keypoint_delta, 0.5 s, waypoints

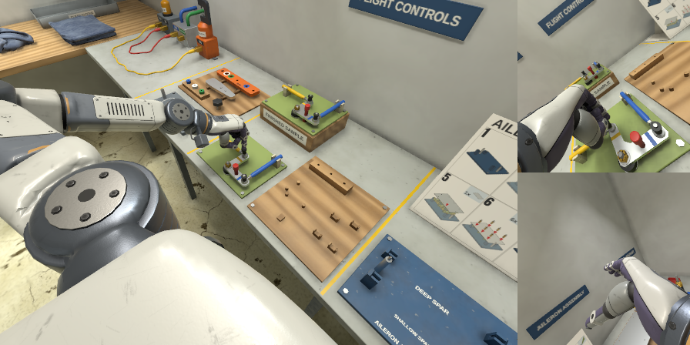R 603 74 -120, 58 26 77, 80 -36 -48, 96, tips 15 -12 123, 21 106 124, 4 106 125, -13 107 122, -28 104 102. L -49 517 536, 32 95 8, -81 31 -50, 0, tips 21 -44 80, 17 -48 124, 6 -43 74, -10 -40 66, -23 -38 59. Base. Head 49 50. Camera 604, 0 77 64, 100 0 0

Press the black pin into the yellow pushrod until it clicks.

R500501500 L499505521499501500499501500t500500500i500501500m501500500r500500500l500500500 B500500500 E500500
